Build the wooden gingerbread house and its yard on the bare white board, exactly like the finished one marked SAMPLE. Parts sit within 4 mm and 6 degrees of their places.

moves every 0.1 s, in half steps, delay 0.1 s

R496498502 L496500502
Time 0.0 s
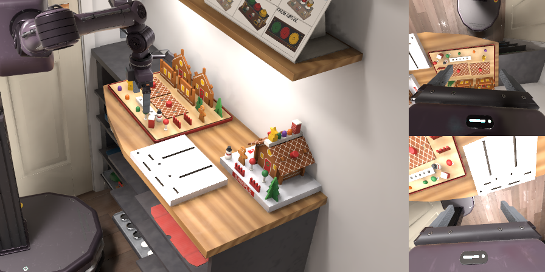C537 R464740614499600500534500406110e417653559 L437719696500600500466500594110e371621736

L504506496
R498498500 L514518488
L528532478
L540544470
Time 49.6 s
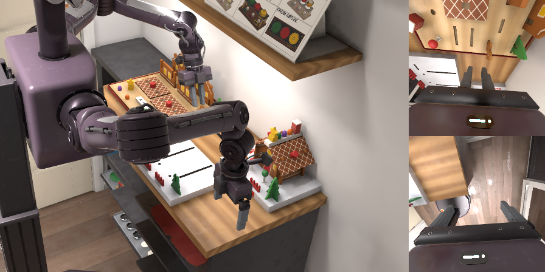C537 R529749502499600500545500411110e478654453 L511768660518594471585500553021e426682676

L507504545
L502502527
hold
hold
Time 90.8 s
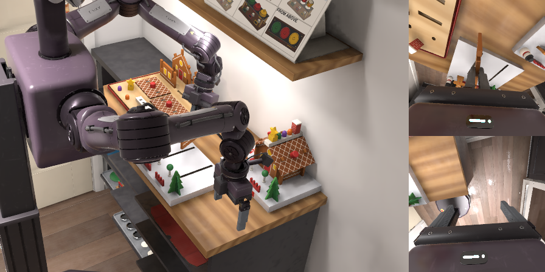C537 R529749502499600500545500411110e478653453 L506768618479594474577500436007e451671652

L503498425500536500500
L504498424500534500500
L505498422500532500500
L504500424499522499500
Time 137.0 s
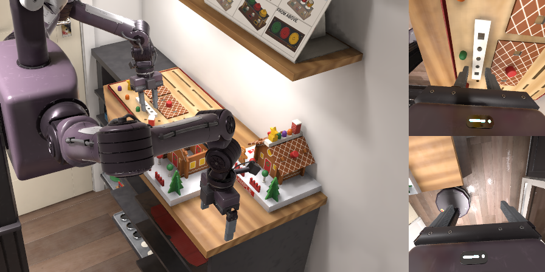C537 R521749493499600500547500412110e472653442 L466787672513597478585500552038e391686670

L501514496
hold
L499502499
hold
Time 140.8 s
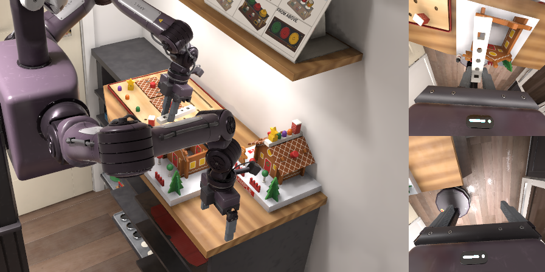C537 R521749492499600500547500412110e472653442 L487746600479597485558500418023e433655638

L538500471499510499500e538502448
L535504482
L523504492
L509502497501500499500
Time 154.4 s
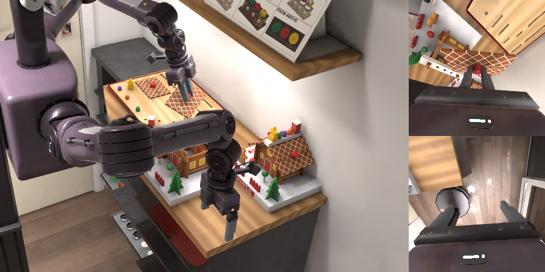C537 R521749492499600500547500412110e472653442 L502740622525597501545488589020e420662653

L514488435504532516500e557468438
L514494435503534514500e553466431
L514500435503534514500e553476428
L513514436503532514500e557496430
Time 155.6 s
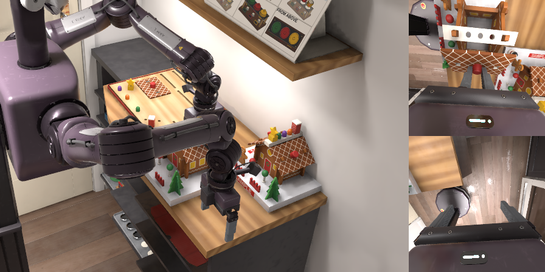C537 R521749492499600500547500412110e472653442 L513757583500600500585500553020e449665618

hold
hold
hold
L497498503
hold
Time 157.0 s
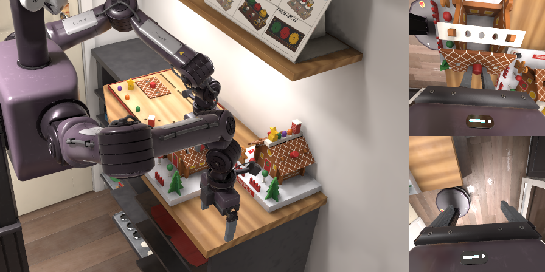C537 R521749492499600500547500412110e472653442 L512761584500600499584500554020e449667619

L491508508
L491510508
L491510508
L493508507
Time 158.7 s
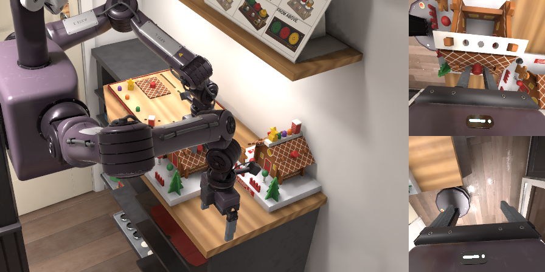C537 R521749493499600500547500412110e472653442 L511762585500600499584501554030e449668621

L494448511500498500500e490468496
L477440539500494500504
L466440565500484500500
L460450579500472500500
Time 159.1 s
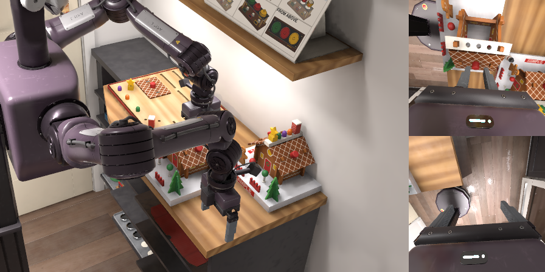C537 R521749492499600500547500412110e472653442 L508750592500600500581500559030e443660627

L457474585500466500500
L456498589501466501500
L454516590501464501500e456508561
L453524594500462500500e453514561
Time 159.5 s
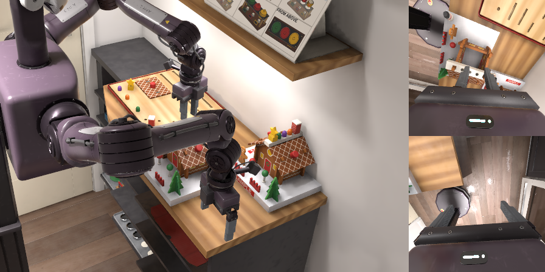C537 R521749493499600500547500412110e472653442 L499749612500600500563500578034e433660641

L453528594500462500500e449518559
L453530595500462500500e453522552
L454528593500464500500e455522545
L456528595500464500500e453522541
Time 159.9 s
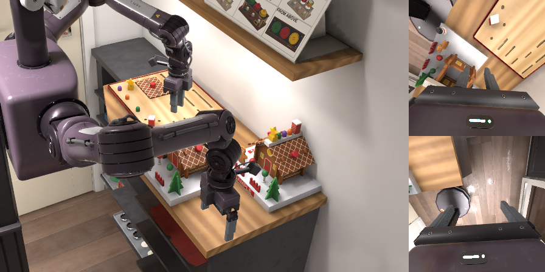C537 R521749493499600500547500412110e472653442 L489755633500600500537500593034e421664654

L456528595500464500500e456522535
L456528595501462501500
L457528593500462500500
L458528595500464500500
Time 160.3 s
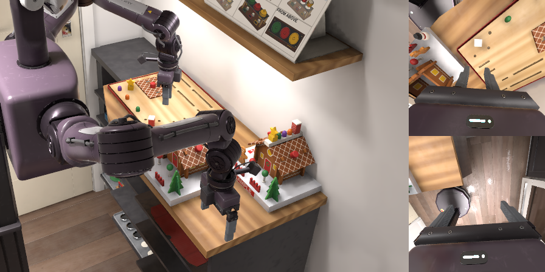C537 R521749493499600500547500412110e472653442 L480762654500600499510500600034e410669662

L460526596500464500500
L460528596500464500500e474518514
L461528597500464500500e477516511
L463526596503462500500e486518508
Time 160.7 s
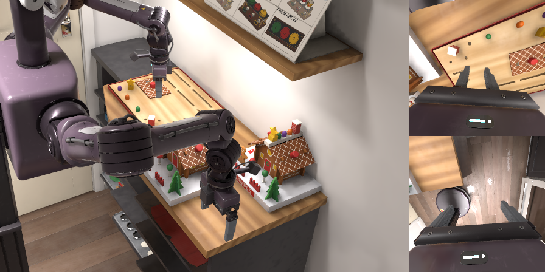C537 R521749493499600500547500412110e472653442 L472768675500600499482501598034e402673666

L466528596503462500500
L467528597500464500500
L471526596500466500500
L478526592501470499500
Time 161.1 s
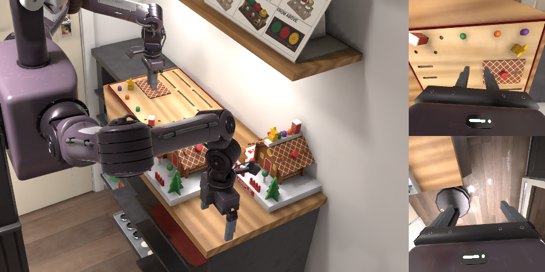C537 R521749493499600500547500412110e472653442 L465775697500600499455501589034e402679667

L488524588501482499500
L498522581
L505514559e567546476
L507508535e555544476
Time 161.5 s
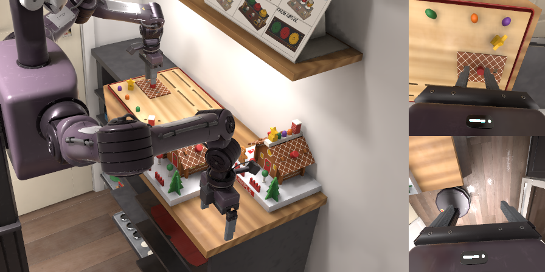C537 R521749493499600500547500412110e472653442 L464780714500600499448501586034e412687664

L503504514e534526483
hold
hold
hold
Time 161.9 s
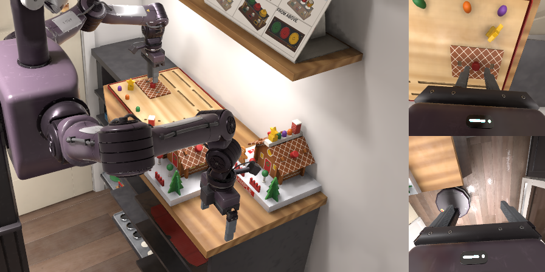C537 R521749493499600500547500412110e472653442 L465780717500600500448501586034e416690663

hold
hold
L499498496
L497498491
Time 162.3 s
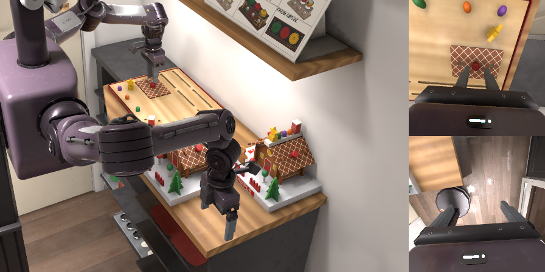C537 R521749493499600500547500412110e472653442 L465780717500600500448500586034e416690663

hold
L496498496
hold
hold
L497516497
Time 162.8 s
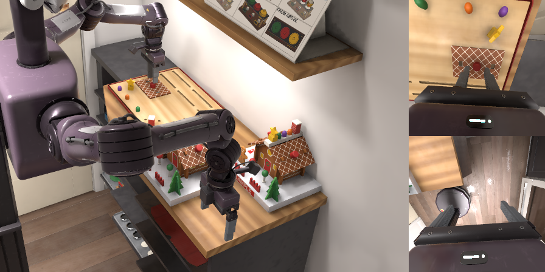C537 R521749493499600500547500412110e472653442 L465780716501600500448500586034e415689663

L497532497
L497536497
L497528497
L497514497
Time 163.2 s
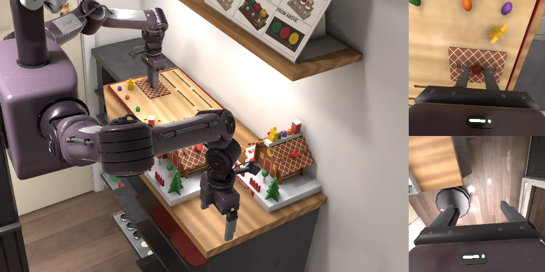C537 R521749493499600500547500412110e472653442 L465787716500600500448500586034e417694662

hold
hold
L496498496500500500466
hold
hold
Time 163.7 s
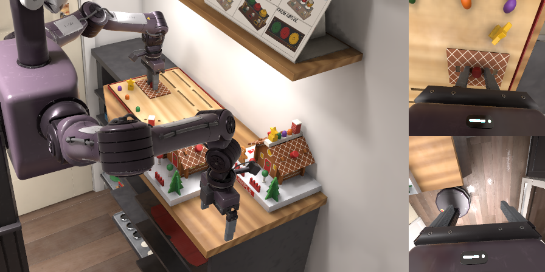C537 R521749493499600500547500412110e472653442 L465788716500600500448500586034e417694662

hold
hold
hold
L497496497
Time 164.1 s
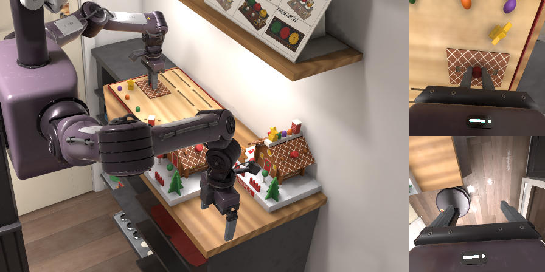C537 R521749493499600500547500412110e472653442 L465788716500600500448500586020e417694662

L497486497
L500476494
L514476486500502500500
L530480476499506499500
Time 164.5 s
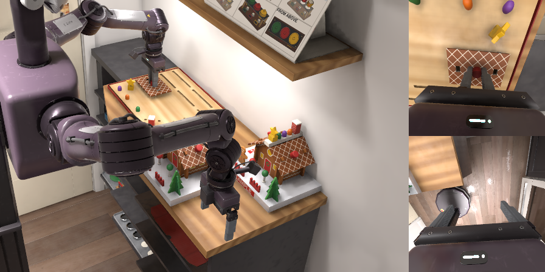C537 R521749493499600500547500412110e472653442 L467784715500600500449501586020e417692662

L537482461499516493500
L536482448499526487500
L529482441496530484500
L524480436496532484500
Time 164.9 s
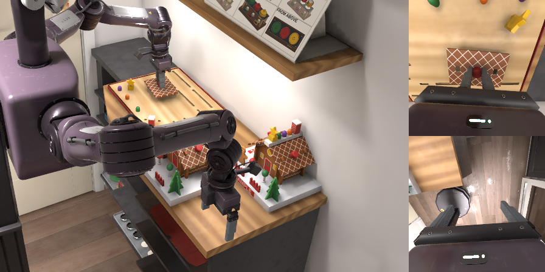C537 R521749493499600500547500412110e472653442 L475781705508600497465505593020e411688665

L523480435496532484500e465480513
L522480434496532484500
L520482432496530484500
L519482434496530484500
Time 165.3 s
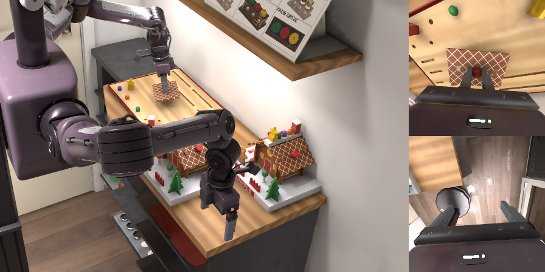C537 R521749493499600500547500412110e472653442 L480777691518598492489510599020e402684668

L516480434496532484500
L514480432496532484500
L513480431494532486500
L513480431494532486500e490494501
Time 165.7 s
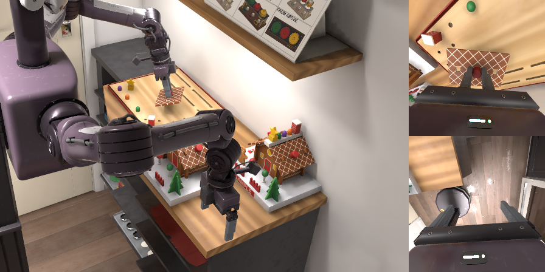C537 R521749493499600500547500412110e472653442 L484773676526595483515513598020e396684669

L512482432496530484500e486494503
L510484431496530484500e490498501
L509482432496532484500
L509482432496532484500
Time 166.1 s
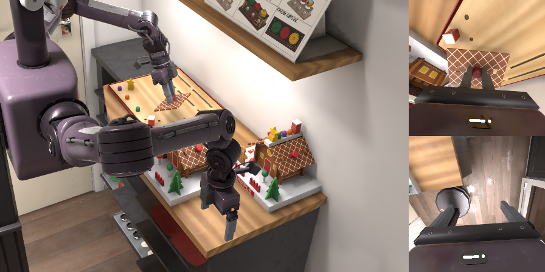C537 R521749493499600500547500412110e472653442 L487769661532591474539513591020e393683669

L507484431496530484500
L507484431496530484500
L507482431496532484500
L506482432494532486500
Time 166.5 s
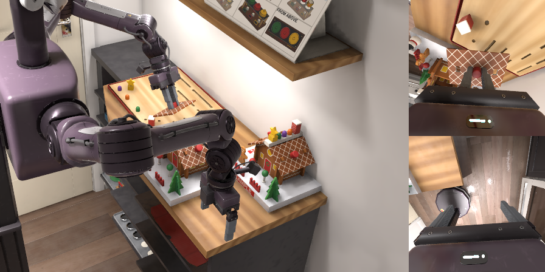C537 R521749493499600500547500412110e472653442 L489766645535586463561509579020e392684670

L505482431496532484500e510494499
L505484431496532484500
L505482431496530484500
L505482431496528487500
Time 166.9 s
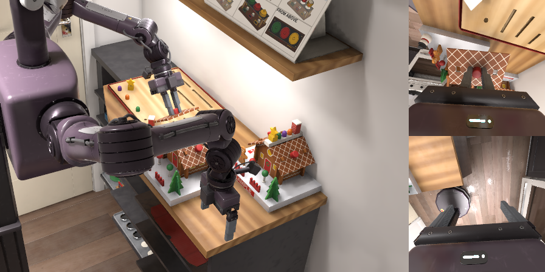C537 R521749493499600500547500412110e472653442 L491763630534581452579503561020e394683669

L505482431497520491500
L503486435499508496500
L502488448500502497500
L500490463
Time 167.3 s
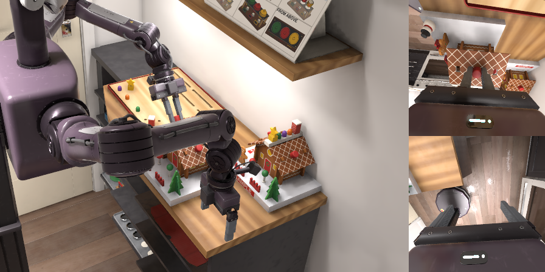C537 R521749493499600500547500412110e472653442 L492760616533579448584500554020e397683669

L499494482
hold
L497498500
hold
hold
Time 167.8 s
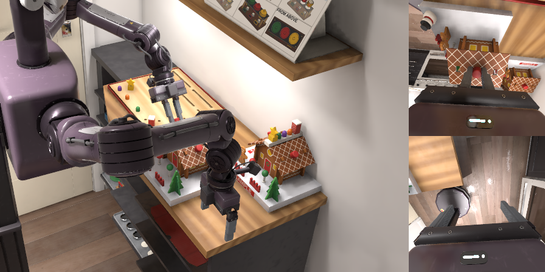C537 R521749493499600500547500412110e472653442 L493759614533579448584500554020e398683669

hold
L497498503
hold
L497498503
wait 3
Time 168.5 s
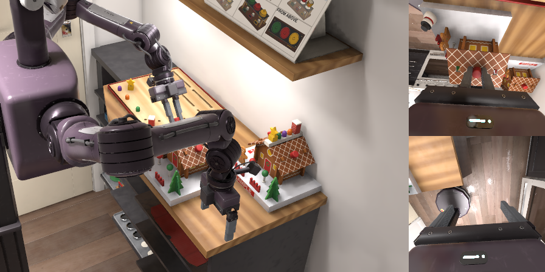C537 R521749493499600500547500412110e472653442 L492759614533579448584500554020e398683669

L501506499
L504512496497500500500e514500497
L504512493
L503510494
L501510493
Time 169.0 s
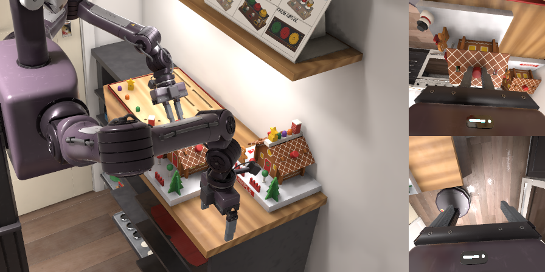C537 R521749493499600500547500412110e472653442 L494761613533578447584501554020e400684668

L501508493
L501508493
L501510493
hold
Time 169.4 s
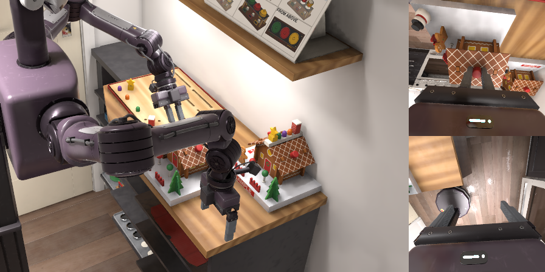C537 R521749493499600500547500412110e472653442 L495764612533578447584501554020e402685668

hold
hold
L497498500500500500510
hold
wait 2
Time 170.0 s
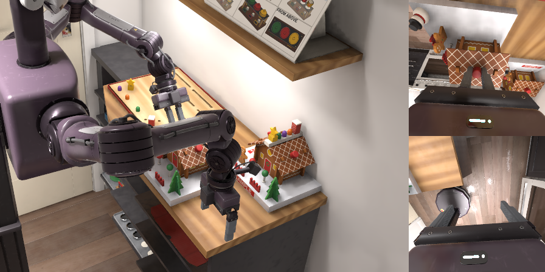C537 R521749493499600500547500412110e472653442 L495764611533579447584501554021e402685668

hold
hold
L493490507
L486476520
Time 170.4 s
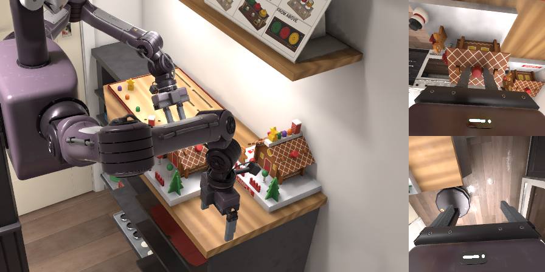C537 R521749493499600500547500412110e472653442 L495763612533579447584501554030e401685668

L474476537503500500500
L460496556507500504500
L449514573511502509500
L444522583517502511500e476484501
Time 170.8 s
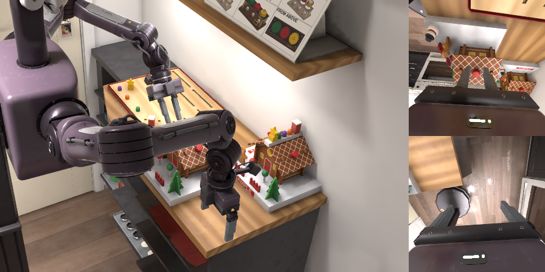C537 R521749493499600500547500412110e472653442 L487762624530582451584501554030e393683669

L443524590521500513500e476482501
L442526592524500513500e480488500
L440526590523502514500e486492500
L439526592523502514500e486490500
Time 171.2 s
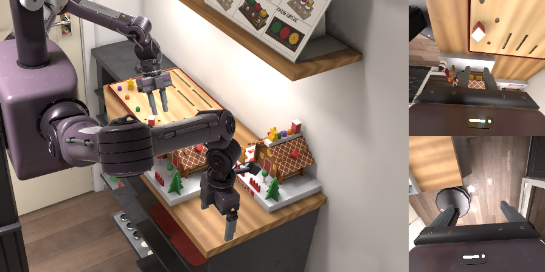C537 R521749493499600500547500412110e472653442 L474768644521591465585500553030e388680670

L439526592523500514500e484498501
L440524593523500514500e486508503
L439524592523502514500
L440524593524502513500
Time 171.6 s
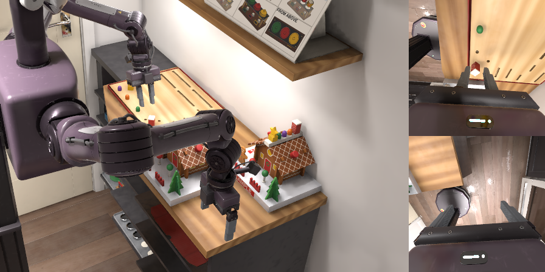C537 R521749493499600500547500412110e472653442 L461774664511597481585501553030e383681670

L442522592524500513500
L440522590523500514500
L444522586520502511500
L452520576513500507500
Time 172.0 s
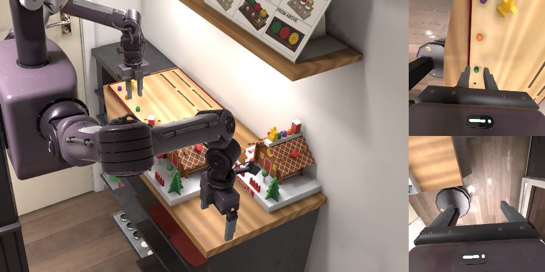C537 R521749493499600500547500412110e472653442 L449779684502600497586500552030e380682670

L460514559507500504500
L472508539
L483504523
L493502507
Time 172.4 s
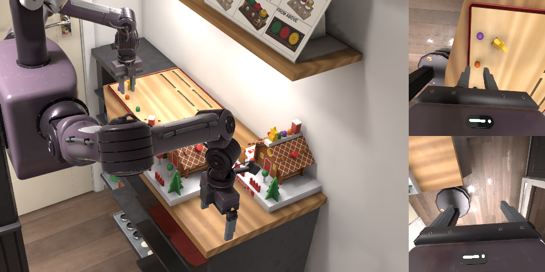C537 R521749493499600500547500412110e472653442 L442781694500600499586500552030e378683670

hold
hold
hold
hold
hold
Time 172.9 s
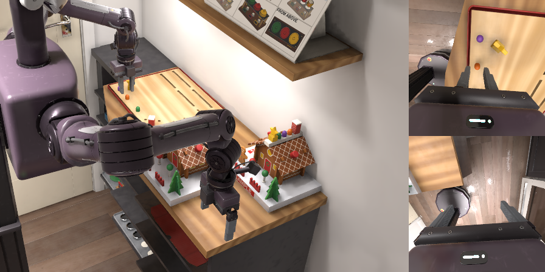C537 R521749493499600500547500412110e472653442 L442782694500600500586500552030e378683670

L500498497
hold
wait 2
L499516499501500499500
L500532497e510520501
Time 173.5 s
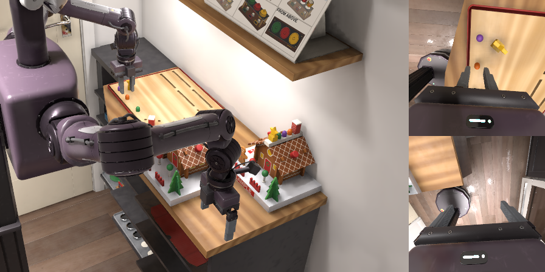C537 R521749493499600500547500412110e472653442 L443782694500600500586500552030e379684670

L499534499e506526503
L500528500
L499516499
hold
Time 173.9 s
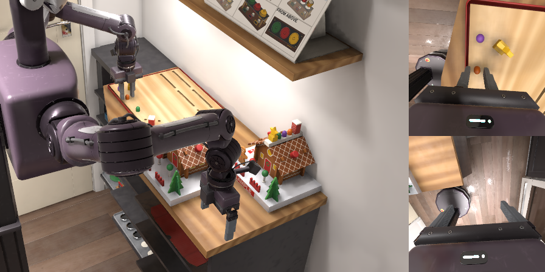C537 R521749493499600500547500412110e472653442 L443789694500600500586500552030e380688671

hold
L499498499500498500470
hold
hold
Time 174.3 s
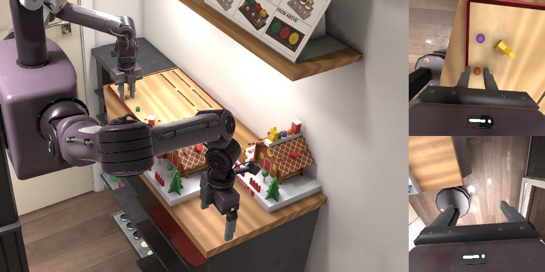C537 R521749493499600500547500412110e472653442 L443789694500600500585500553030e380688671

L499498499
hold
hold
L499496499
L499486499
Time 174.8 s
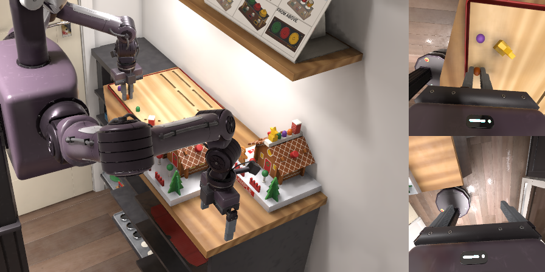C537 R521749493499600500547500412110e472653442 L443789694500600500585500553015e380688671

L500476497
L507472484501502499500
L519472470500506500500
L531470452500516500500
